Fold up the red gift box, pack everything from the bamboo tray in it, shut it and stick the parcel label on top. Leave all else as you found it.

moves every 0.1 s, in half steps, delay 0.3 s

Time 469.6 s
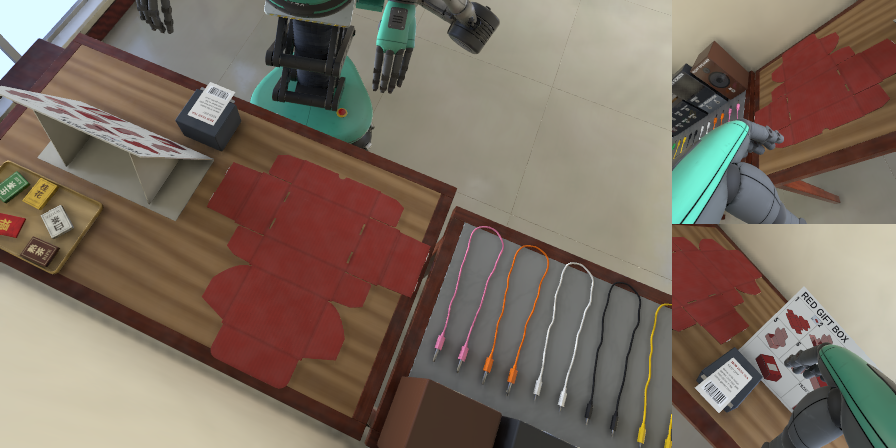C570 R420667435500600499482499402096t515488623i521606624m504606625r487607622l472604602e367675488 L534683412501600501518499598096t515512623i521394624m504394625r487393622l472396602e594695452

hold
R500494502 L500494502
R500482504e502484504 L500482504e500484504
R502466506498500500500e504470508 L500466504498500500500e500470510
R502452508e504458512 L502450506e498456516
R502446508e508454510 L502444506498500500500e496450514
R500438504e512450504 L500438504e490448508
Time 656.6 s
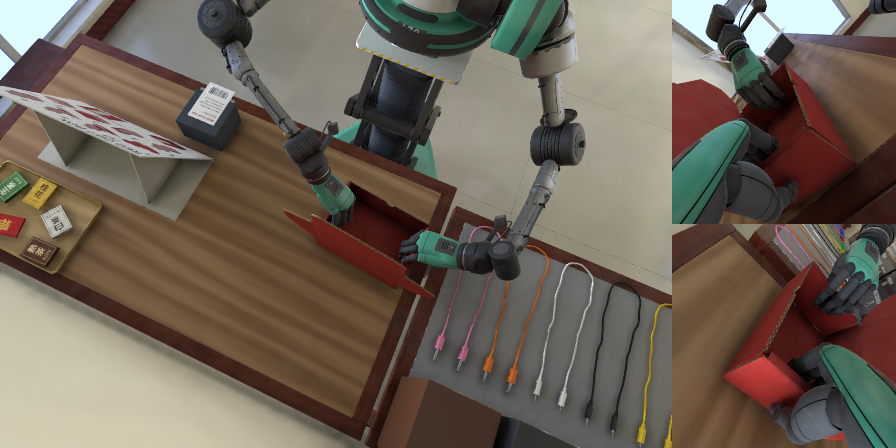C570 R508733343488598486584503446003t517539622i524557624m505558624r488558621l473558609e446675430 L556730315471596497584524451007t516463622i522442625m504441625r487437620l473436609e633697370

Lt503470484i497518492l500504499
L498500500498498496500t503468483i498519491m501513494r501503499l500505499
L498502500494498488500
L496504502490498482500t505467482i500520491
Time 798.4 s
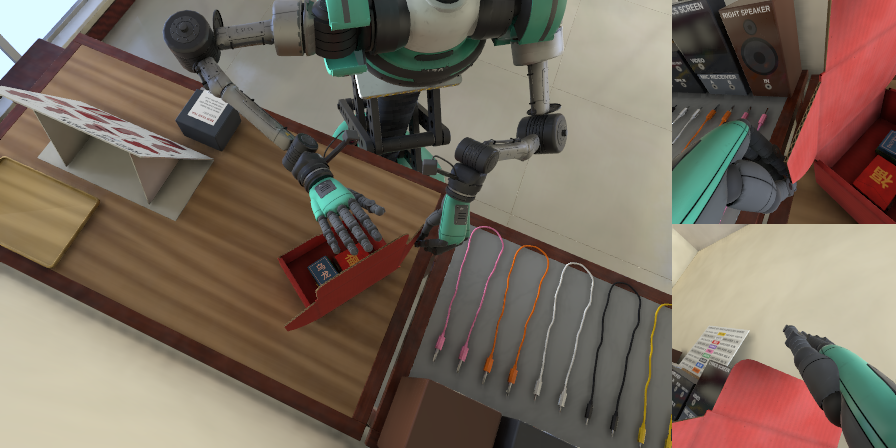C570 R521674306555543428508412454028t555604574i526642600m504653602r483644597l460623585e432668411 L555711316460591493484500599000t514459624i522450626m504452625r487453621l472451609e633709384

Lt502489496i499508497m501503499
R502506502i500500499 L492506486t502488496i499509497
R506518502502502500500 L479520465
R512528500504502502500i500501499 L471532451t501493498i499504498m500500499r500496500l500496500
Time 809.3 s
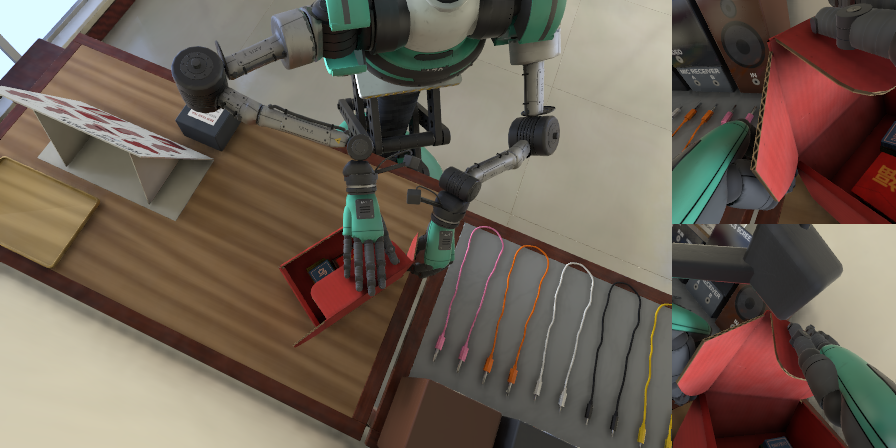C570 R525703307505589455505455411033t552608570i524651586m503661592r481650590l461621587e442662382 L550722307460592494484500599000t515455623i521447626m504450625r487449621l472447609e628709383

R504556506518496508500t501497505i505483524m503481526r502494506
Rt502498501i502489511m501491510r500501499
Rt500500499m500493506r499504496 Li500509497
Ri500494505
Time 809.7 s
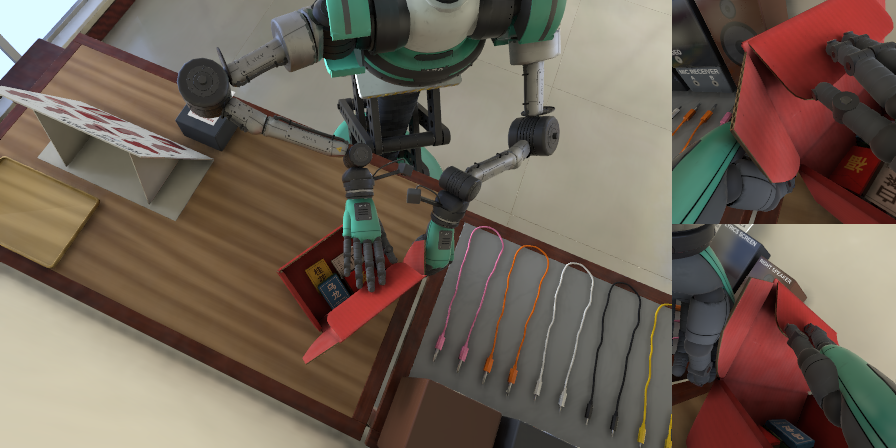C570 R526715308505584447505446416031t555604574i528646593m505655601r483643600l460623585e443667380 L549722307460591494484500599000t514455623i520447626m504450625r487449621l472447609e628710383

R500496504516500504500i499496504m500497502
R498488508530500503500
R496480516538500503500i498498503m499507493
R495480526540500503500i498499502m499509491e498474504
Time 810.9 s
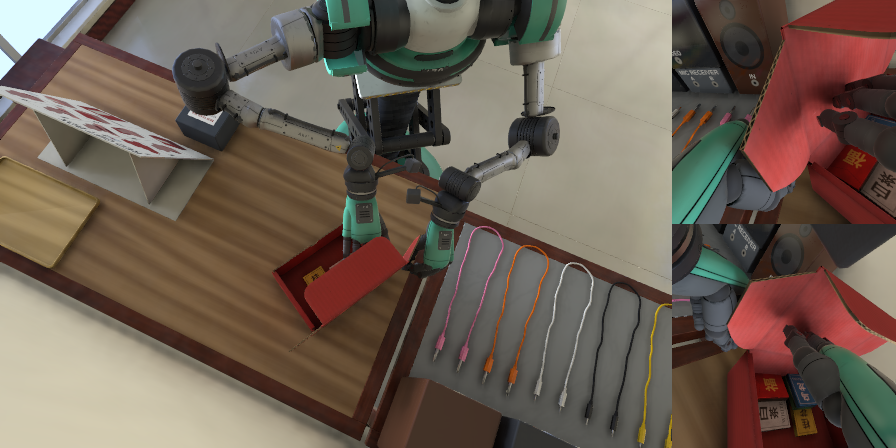C570 R525713317501599490508490401027t555604574i526639602m504653602r482645598l460623585e443660380 L549722307460591494485500599000t515456623i521448626m504450625r487449621l472447609e628709383

R498520508
Ri500500499
hold
Ri500500499
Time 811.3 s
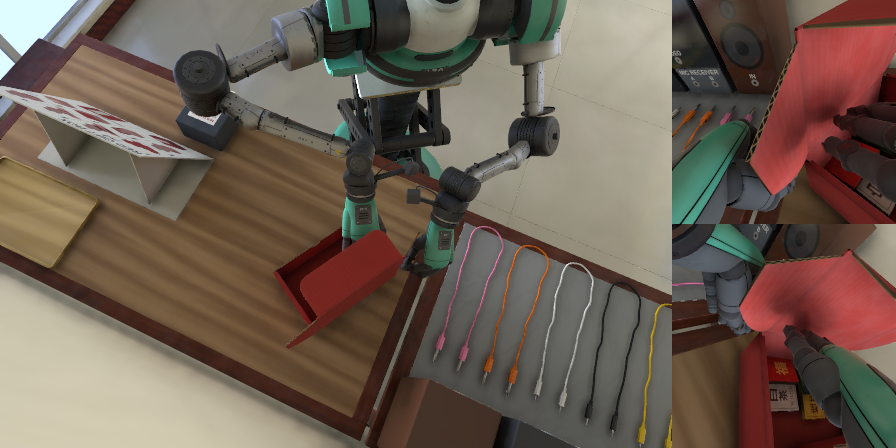C570 R524718321500600499509499400029t555604574i527644597m504653602r482645598l460623585e443661379 L549722307460591494484500599000t515456623i521448626m504450625r487449621l472447609e628709383

Ri499500500
R494492502498502500500i500500501 L492504494502502500500t502493497i499507497m500502499r500499501l500498500
R478474509492508498500 L469516475506510500500t501504500i500497500m500492500r500491501l499491501
R462458515486512498500 L447526459508518500500t501519501i500485501m500482501r500481501l499482501
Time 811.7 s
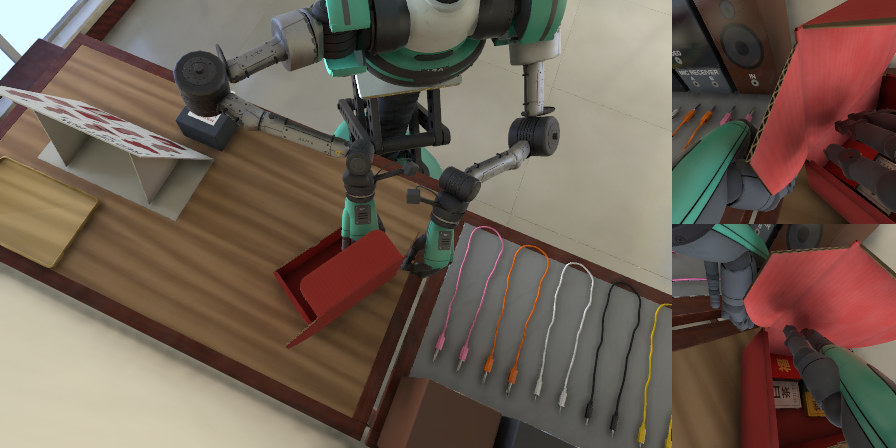C570 R524720321500600500509500400029t555604574i527644596m504653602r482645598l460623585e443661379 L549722307460591494484500599000t515456623i521448626m504450625r487449621l472447609e628709383

R454450517484514498500 L435530452508520500500t500526502i501478500m500478501r500478500l499481501
R460456513486512498500i500500499 L443526459508518500500t500525501i500480500m500485500r501485499l500488500e451464471
R478474507 L467514477t501518499i500489499m500490499r500492499l501491499e473472481
R494492502498502500500i500500499 L490504490t502511499l501494499e494488492
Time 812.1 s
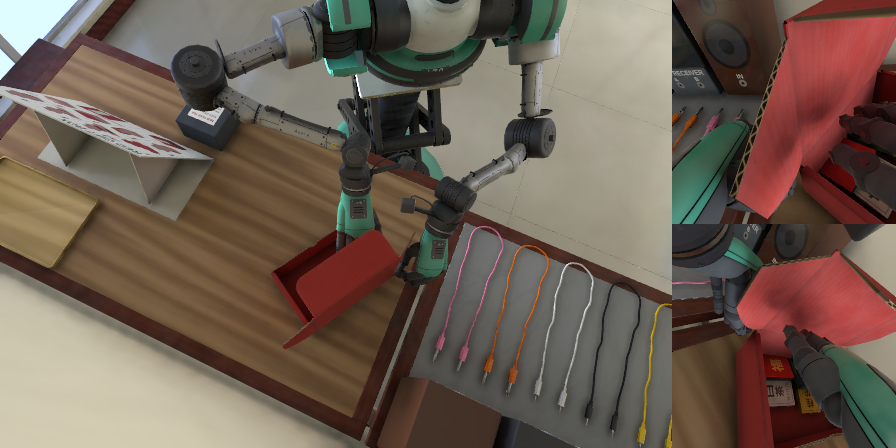C570 R521715323501600495504495400029t555604574i527644597m504653602r482645598l460623585e440662384 L544725303460592499491497600002t515460623i521444626m504443625r487440622l471439610e623707380

Lr500498500
Lt501503500
Lt500499500
Lt500498500
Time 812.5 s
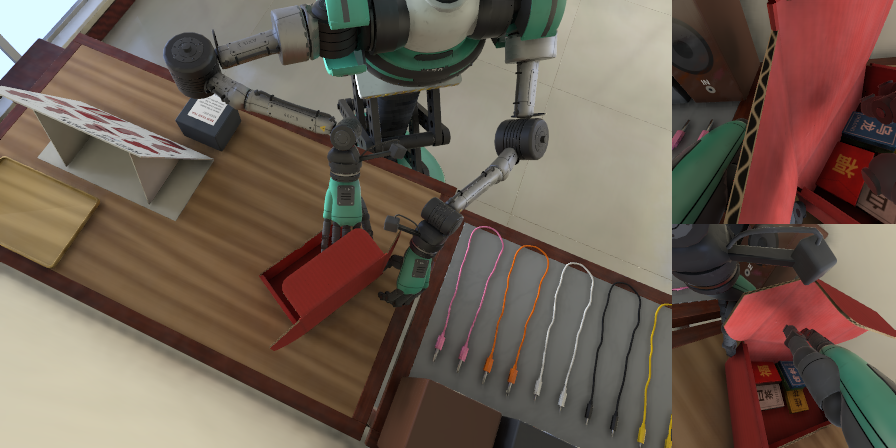C570 R515709324501599488499488401029t555604574i527643596m504653602r482645598l460623585e437662391 L537728297460591506499493600047t515487624i521425626m504426625r487425621l472423610e616702377

R494498492502502496500 L506494498500498502500t500496500
R481492472504502486500 L516482492500494506500t500496500e520488493
R469486451505502478500 L526470483502492512500t500496500e530480491
R464484441507502474500 L530464481502490514500t500496501e530484493
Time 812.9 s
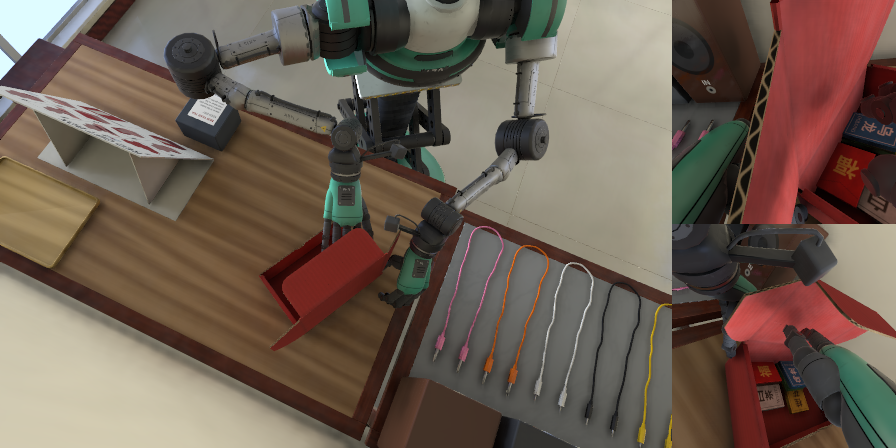C570 R515710324501599488499488401029t555604574i527643596m504653602r482645598l460623585e437662391 L537728297460591506498493600049t515489624i521425625m504425625r488424621l472422609e616702376

R464484439509502472500 L532462481502490514500
R464486439509504472500 L530464481502488514500
R464484439507504472500 L530464481502488514500
R464484439507504474500 L530464481502490514500
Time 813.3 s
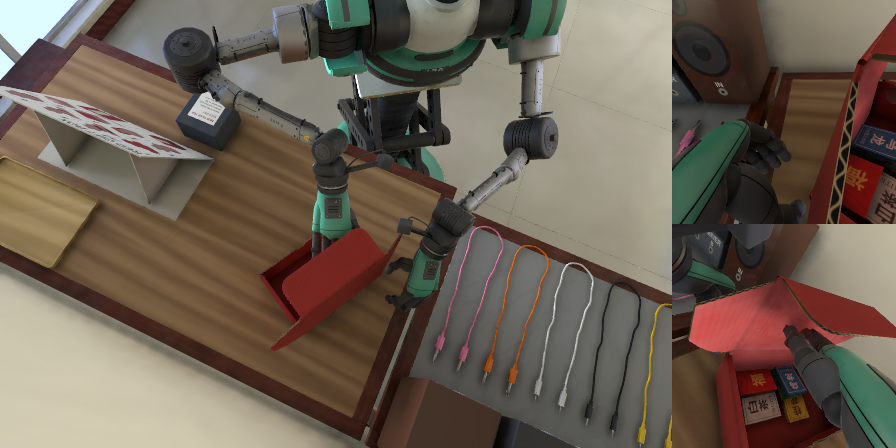C570 R511707316513599492496492400029t555604574i527643596m504653602r482645598l460623585e436663395 L541723294454589504494492599044t515484624i521425625m504425625r488424621l472422609e621700375

R464484439507502474500 L532464481502490514500
R466486439507502474500i500500501 L532464481502490514500
R466486439507504474500 L530464481502488514500
R464486439507504474500 L530464481502488514500
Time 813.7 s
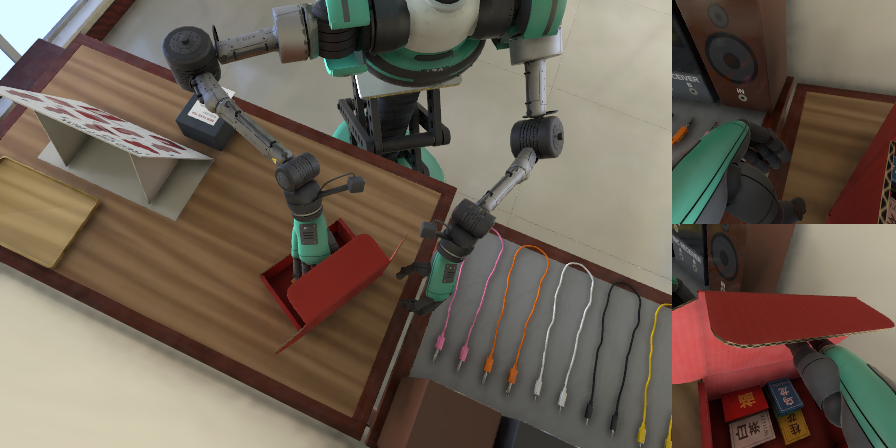C570 R505704304532595498494500400029t555604574i527643597m504653602r482645598l460623585e436663395 L546716291445584502487490599042t516482625i521425625m504425625r488424621l472422609e624699375

R464486439507504474500i500500499 L530464481500490514500
R464488439507504472500 L530464481500490514500
R466486439507504472500e517488462 L530464481502490514500
R466488439507502474500i501501500 L530466483502490514500
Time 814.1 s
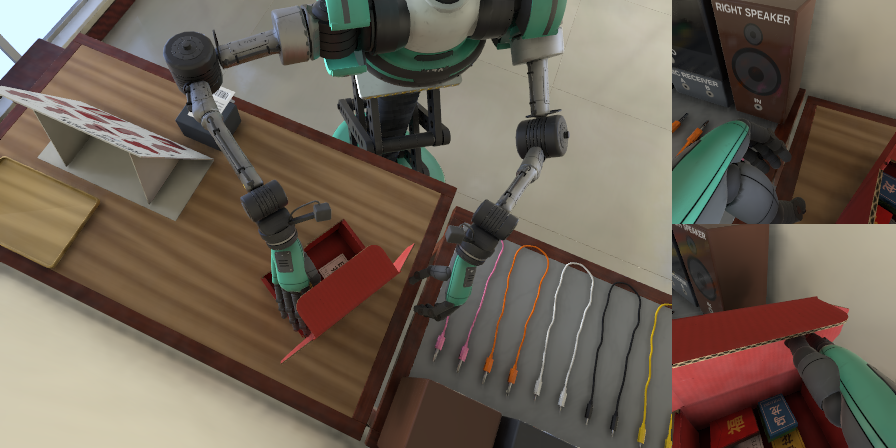C570 R499701292548588503493507401029t555604574i526643598m504653602r482645598l460623585e437662391 L552709287437578498481487597042t516482625i521425625m504425625r488424621l472422609e626698375

R466484439507502474500i501501499 L530466483502488514500
R466490441509504474500 L530466483502488514500
R471490449507504478500i500498503 L526470483502490512500
R483494470504502486500i500502498 L516482490
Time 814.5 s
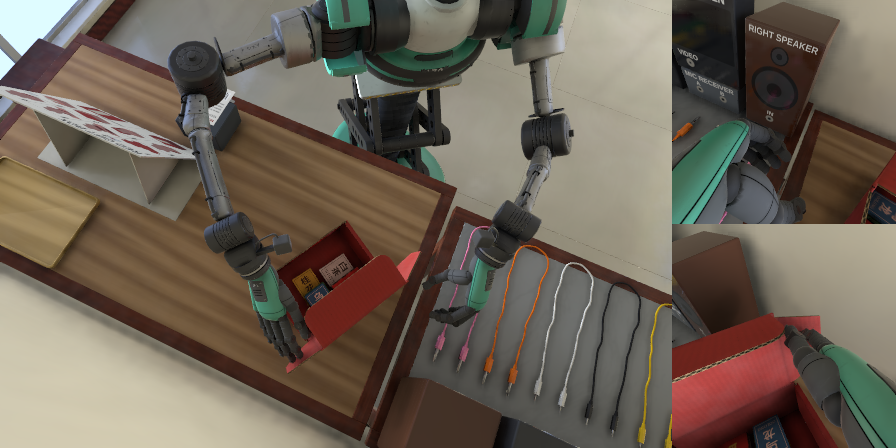C570 R492698280564577506493514401029t555604574i526643597m504653602r482645598l460623585e441660383 L557701283430572494475484596042t516482625i521425625m504425625r488424621l472422609e628697375

L504494498
Ri500503496
hold
L500500502500500502500
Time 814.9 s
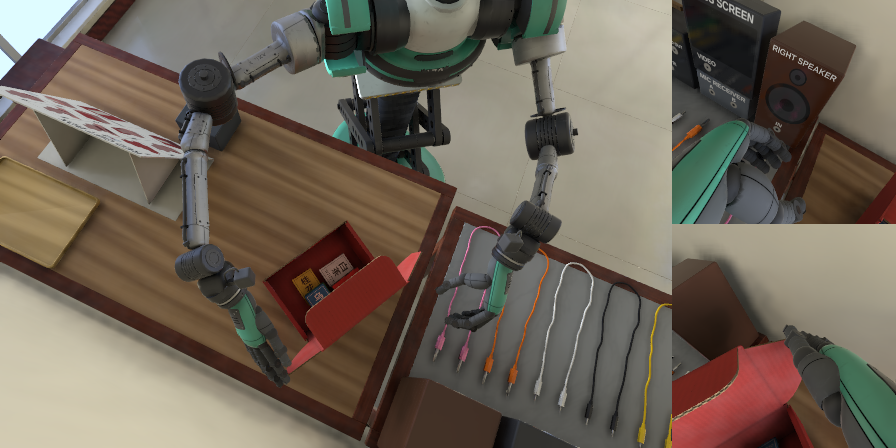C570 R487696270575566509495520402029t555604574i527642599m504653602r482645598l460623585e447661374 L562696280426566491471480593042t516482625i521425625m504425625r488424621l472422609e629696375

L500500500
Lt499495500i500505500m500504501r500504500l500504500
Lr500505500l500505500
Lt500495500i500505500m500505500l500505500
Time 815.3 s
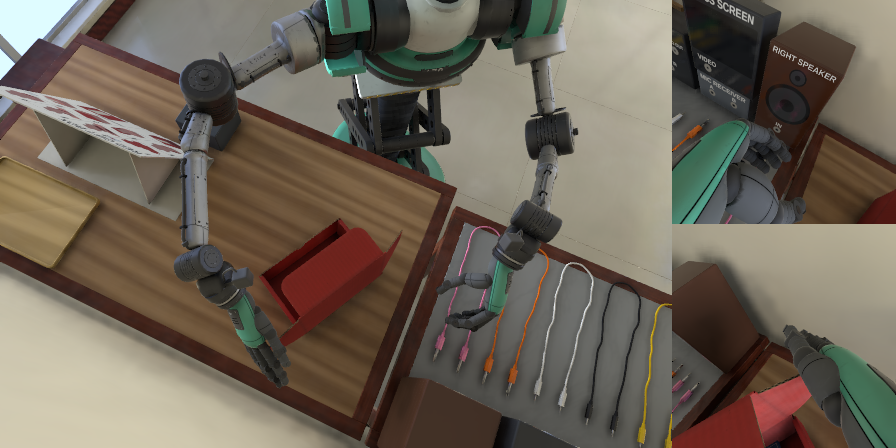C570 R487696270575565509495520402029t555604574i527643597m504653602r482645598l460623585e447661374 L562695280425566491471480594042t516482625i521425625m504425625r488424621l472422609e629696375

Lt500495500i500505500m500506500r500505500l500505500
Lt500495500i500505500m500506500r500505500l500505500
Lt500495500i500505500m500505500r500505500l500505500
Lt500495500i500505500m500506500r500505500l500505500
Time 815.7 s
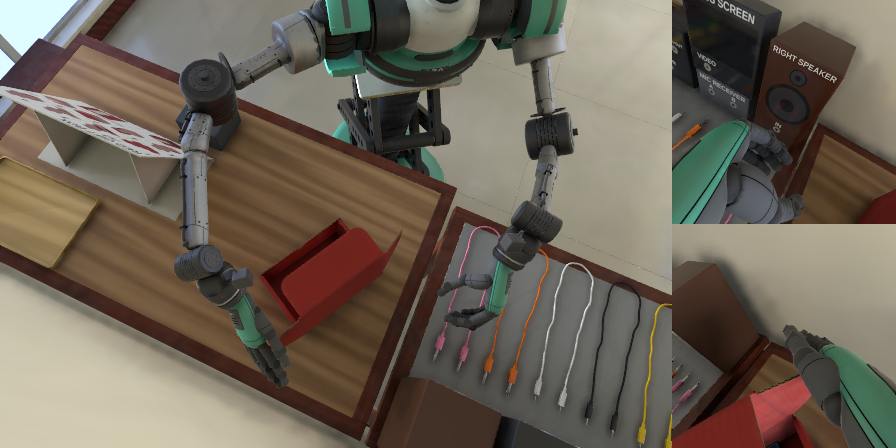C570 R487696270575565509495520402029t555604574i527643598m504653602r482645598l460623585e447661374 L562695280425565491471480593034t515478625i521430625m504429626r488428621l472426609e629696375

Lt500495500i500505500m500506500r500505500l500505500
Lt500495500i500505500m500506500r500505500l500505500
Lt500494500i500506500m500506500r500505500l500505500
Lt500494500i500506500m500506500r500505500l500505500
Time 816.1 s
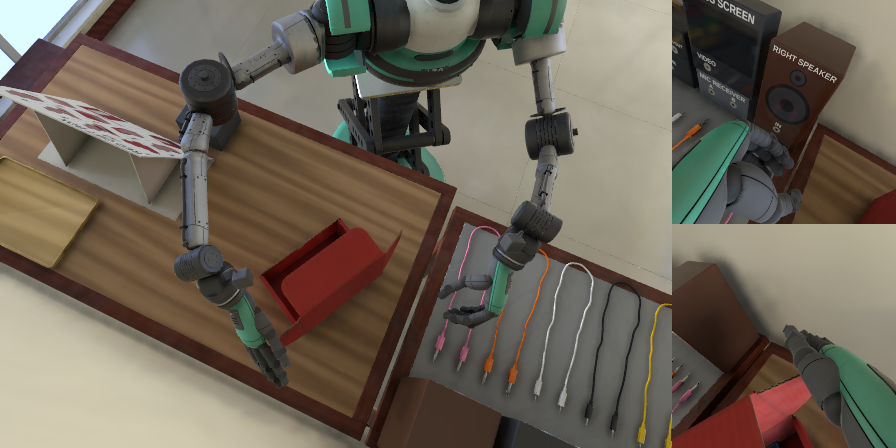C570 R487696270575565509495520402029t555604574i527643598m504653602r482645598l460623585e447661374 L562695280425565491471480593023t515473625i521435625m504435626r488433621l472431609e629696375

Lt500494500i500506500m500506500r500505500l500505500
Lt500494500i500506500m500506500r500505500l500505500
Lt500494500i500506500r500505500l500505500
Lt500497499i499503499m500502499r500506500l500506500
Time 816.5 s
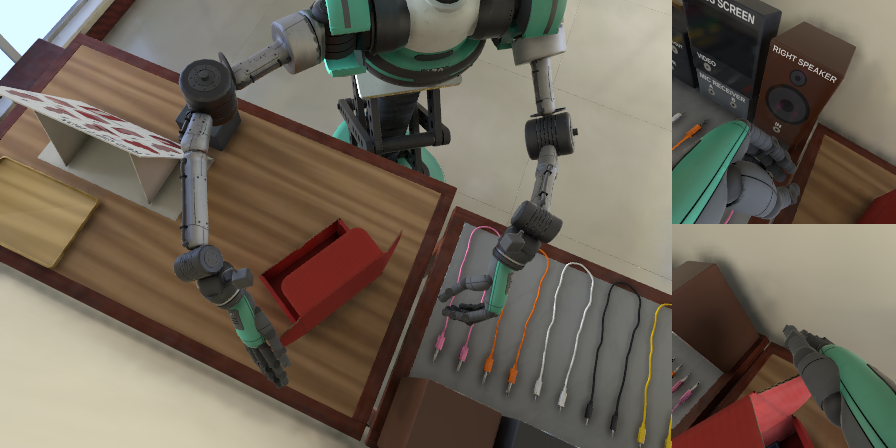C570 R487696270575565509495520402029t555604574i527643597m504653602r482645598l460623585e447661374 L562695280425565491471480593008t515465625i521442626m504443626r488440621l472439609e629696375

Lt500493497i499505498m500503498l500504500
Lt501489496i499506497m500503498
Lt501486495i499508497m500504498
Lm500503499
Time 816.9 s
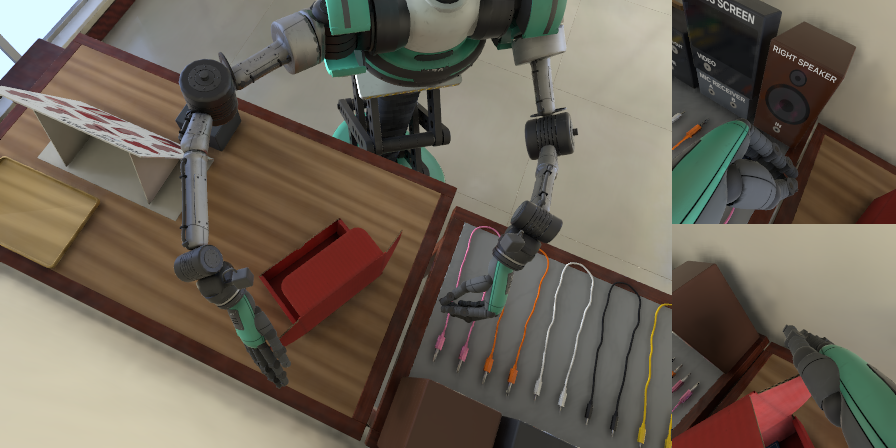C570 R487696270575565509495520402029t555604574i527644597m504653602r482645598l460623585e447661374 L562695280425565491471480593000t515459625i521448626m504449626r488447622l472445609e629696375

Lt502488496
R500498500 L500498500
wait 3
Li500509497
hold
hold
Lt502490496i499508497
Li499507497
L502498502
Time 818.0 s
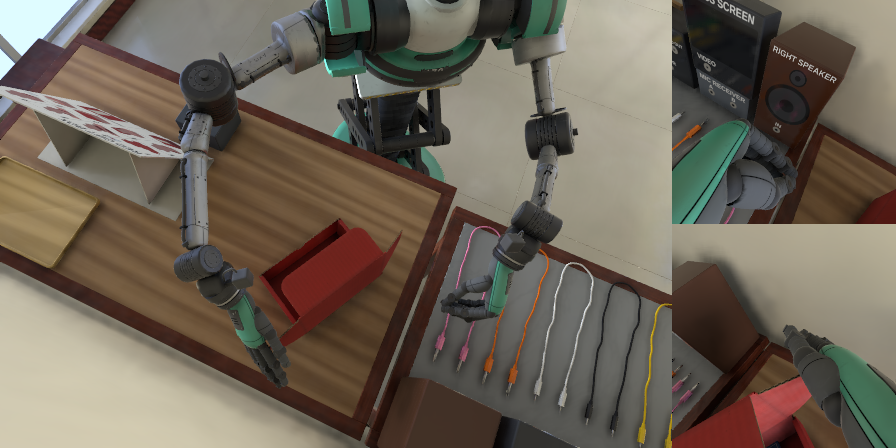C570 R487696270575565509495520402030t555604574i527644597m504653602r482645598l460623585e447661374 L562695280425565491471480593000t515456624i521448626m504450625r488449622l472447609e629696375

Li499508497
Lt502488496
hold
Lt502489496
Lt502491496i499507497
R500498502500502502500 L498498504498498498500e508496500
R501496522496514504500 L492494518496486496500t502490496i499508497e524496503
R503490544492530504500 L485490538492472494500t502488496e528502509
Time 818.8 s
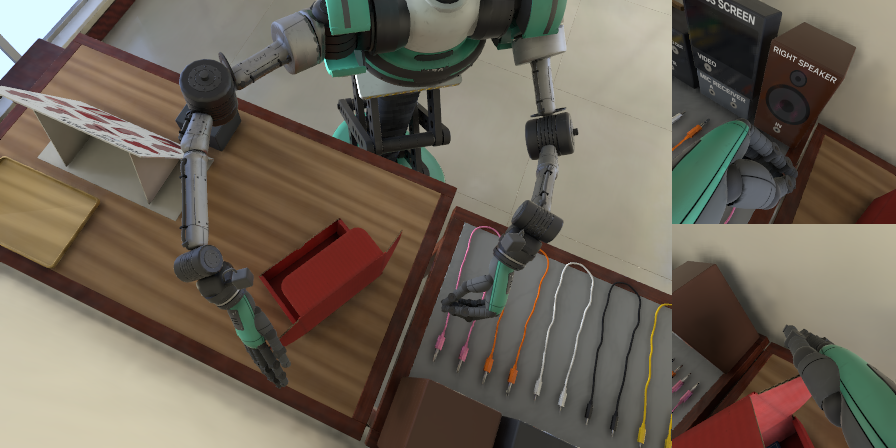C570 R487696270575565509495520402030t555604574i527644597m504653602r482645598l460623585e447661374 L562695280425565491471480593000t515456624i521448626m504450625r488449622l472447609e629696375

R508488560488538504500 L479488553490462494500e514512512
R512486560486540504500 L475488555490460494500e494516508
R517494556488540504500 L473494547490460494500t502490496i500508497e478516503
R521498549488540502500 L469498541490460494500e466512497
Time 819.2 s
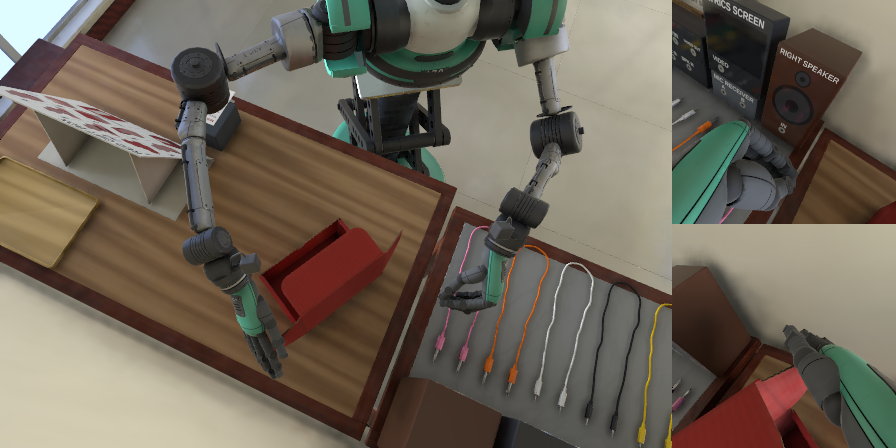C570 R487695275574567497481516403030t555604574i527644597m504653602r482645598l460623585e442661382 L560694284429567479459484590000t514456624i520448626m504450625r488449622l472447609e633696376

R525500543490540502500i500500499 L465500537490458494500e456506491
R527500539490540502500i500499501 L465502535490458496500t502489496
R529502537490538500500i499499501 L463502531490460496500i499508497
R527506535490536500500i499501499 L463506529490462498500e446490487
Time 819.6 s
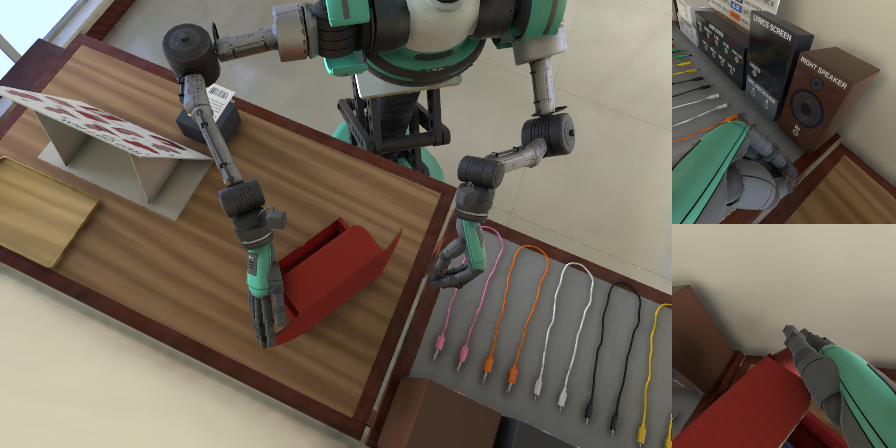C570 R490694285568568471454507411030t555604574i527644596m504653602r482645598l460623585e435663398 L556693292441567456435493576000t515456624i521448626m504450625r488449622l472447609e630699377

R523512535488532498500i500502497 L467512531490468498500e462482487
R517518538488526498500i500503496 L475516535488476498500e478482491
R509524542486516498500 L483522538486484498500e490496498
R503528544486508498500 L487528542486490498500
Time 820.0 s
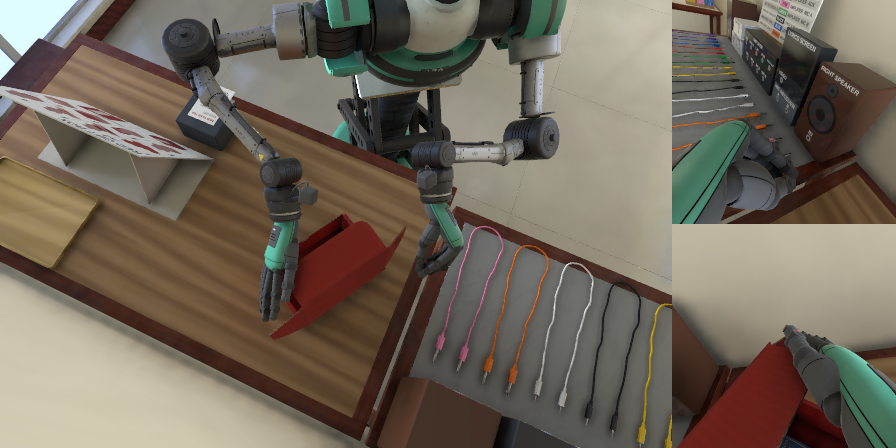C570 R495694291557565450433501426029t555604574i526642599m504653602r482645598l460623585e434665403 L549694298457564437417499556000t515456624i521448626m504450625r488449622l472447609e620699375

R497534542484504498500t498501500i501501498 L493536544486496498500
R493538536484502498500i501502497 L495536540486500498500
R491544530486500498500t499500501 L499540534484500498500
R491546524486500496500t499500501 L499542530484500498500
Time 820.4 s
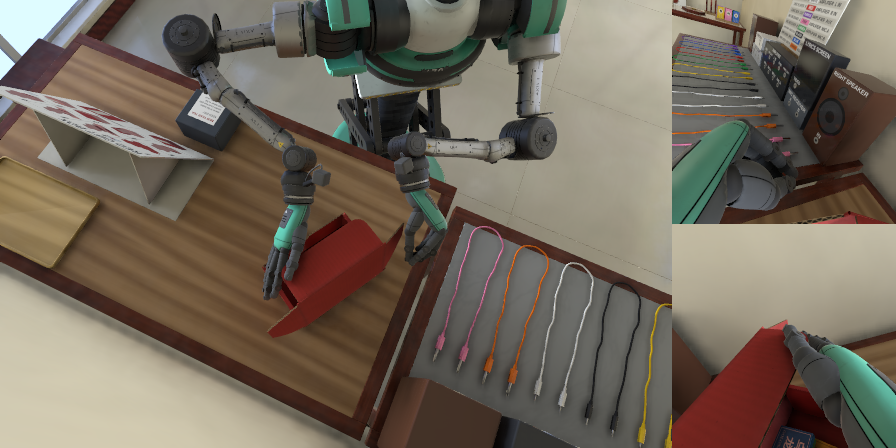C570 R497698298552560439426495433029t556603574i526642599m504653602r482645598l460623585e433667407 L546698304464559428412504547000t515456624i521448626m504450625r488449622l472447609e617698374

R493548524486500496500 L501544528486500498500
R495544524486500498500 L501542526486500498500
R496528518490498498500 L500530516
R498512508 L498512508
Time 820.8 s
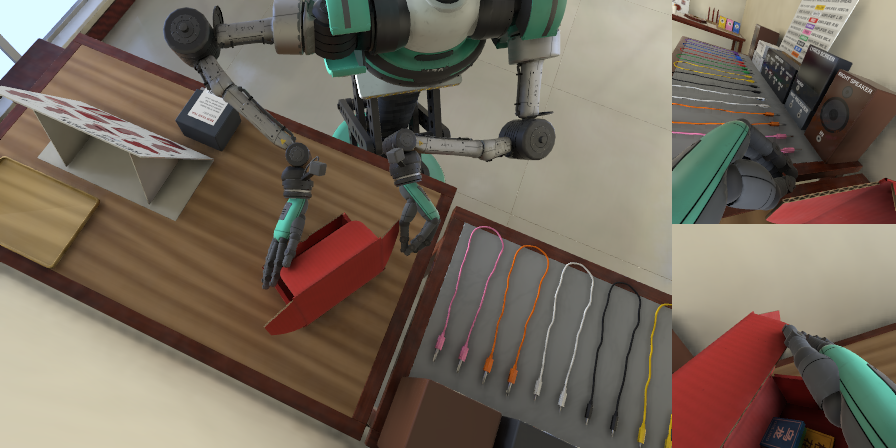C570 R495707305552551431425489435029t556603574i527641600m504653602r482645598l460623585e432668413 L546707312465550421412511546000t515456624i521448626m504450625r488449622l472447609e619703377

Lt502490496
Rt501500500
L500500500
hold
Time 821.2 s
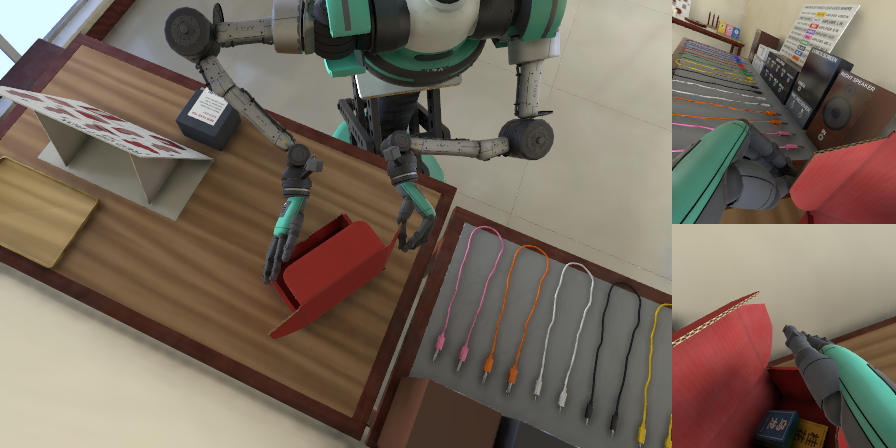C570 R494712307553546429425486435028t555604575i527642600m504653602r482645598l460623585e432669415 L546711314466546418412514545000t515456624i521448626m504450625r488449622l472447609e621707380

Lt502489496
Rt501500500
Lt501494497i499504498m500499499r500496501l499497500
Lt501509501i500491501m500487502r500491501l498489501
Lt500525501i500480501m499475502r500480501l499480501
Rt498501500 Lt500529501i501475499m500474500r500478500l500479500
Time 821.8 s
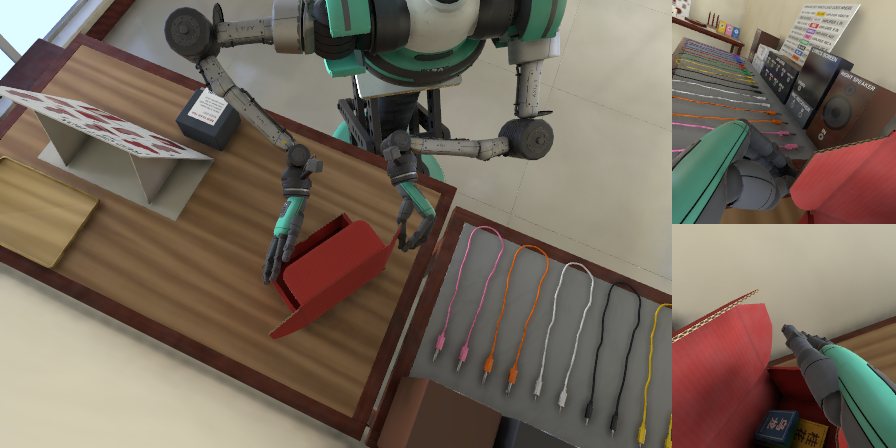C570 R494712307553546429425486435029t557603575i527642600m504653602r482645598l460623585e432669415 L546711314466547418412514545000t515456624i521448626m504450625r488449622l472447609e621707380

Lt500527500i500481499r500484499
Lt501518499r500490499l501490499
Rt501500500 Lt501512498r500495499
Lt501507499
